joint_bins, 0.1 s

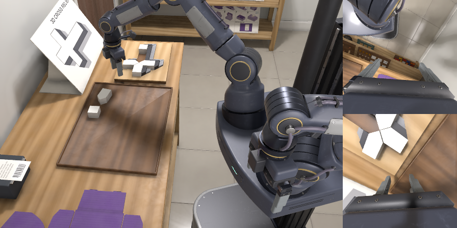R joints 36 39 -3 69 -16 60 -48, 465 -549 76, 0 0 -100, -29 96 0, 51. L joints -34 -26 -17 120 -27 92 20, 230 279 296, 0 0 -100, 0 100 0, 110. Torso joints 463. Base. Camera 534 646 930, -18 -70 -69, -97 26 -1

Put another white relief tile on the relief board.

122 130 133 127 122 129 113 119 128 128 128 128 128 128 128 255 128 128 128 128
